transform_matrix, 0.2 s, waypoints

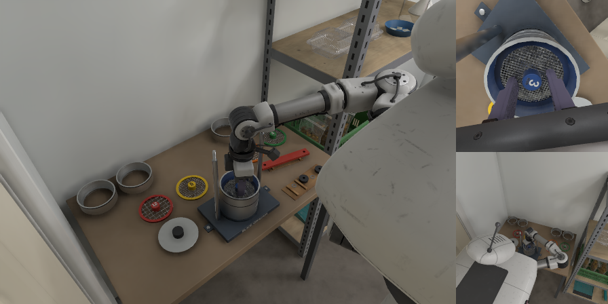R 587 -2 108, 1 4 -100, -86 52 1, 40. Base. Camera 120 394 809, 58 -44 -68, -62 -79 -2
matrix: -0.518 -0.855 0.011 0.587 -0.854 0.518 0.039 -0.002 -0.039 0.010 -0.999 0.108; gripper: 0.040
base: 0.000 0.000 0.000

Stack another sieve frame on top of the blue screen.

matrix: -0.518 -0.855 0.010 0.587 -0.855 0.518 0.039 -0.002 -0.038 0.012 -0.999 0.110
